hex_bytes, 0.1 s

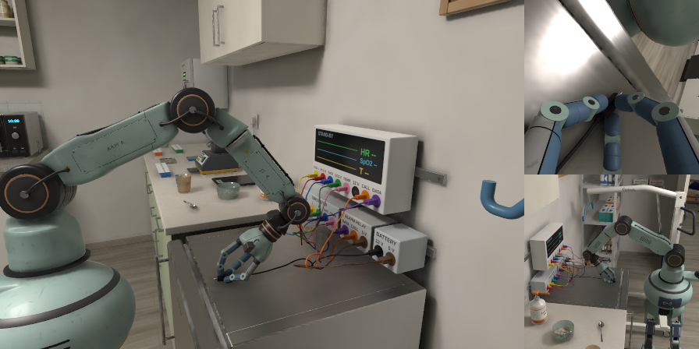R -96 464 774, -71 70 -11, -48 -36 80, 12, tips 0 -13 146, 11 6 146, -14 9 147. Base. Camera 483, 0 24 97, 100 0 0

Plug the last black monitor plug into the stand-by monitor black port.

8098067F3800800800FFF800800800800800800800800800800800800
